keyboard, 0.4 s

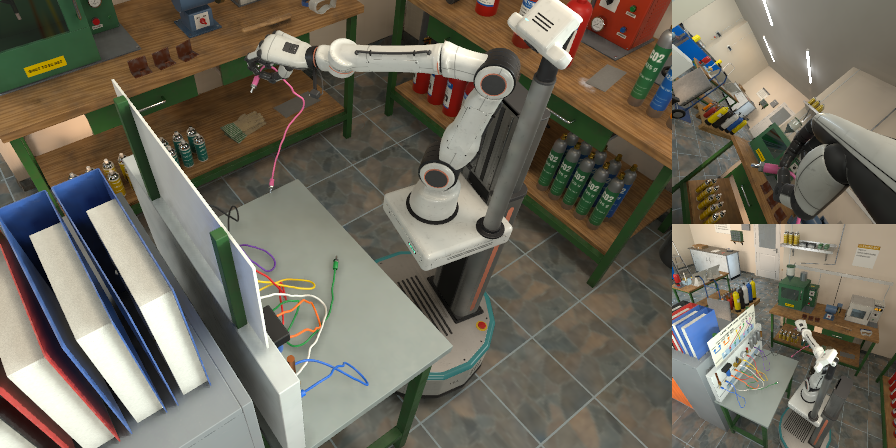R -219 959 1384, -54 75 38, -78 -61 8, 0, tips 24 56 156, 26 75 158, 9 64 89, -14 61 79, -31 59 72. Base. Camera 1409, 1 77 64, 100 -1 0

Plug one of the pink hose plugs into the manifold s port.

> a4 r39 s21 k8 e9 j10
